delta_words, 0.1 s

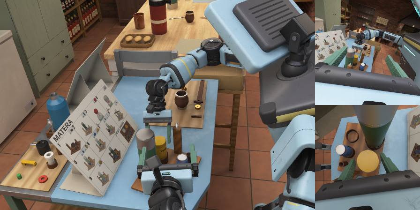R -55 788 893, -3 86 -52, -100 0 6, 70. L -13 525 553, 5 7 100, 100 -5 -4, 110. Base. Camera 909, -4 57 82, 100 8 0

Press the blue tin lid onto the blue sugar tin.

R up 11 away 1 L right 0
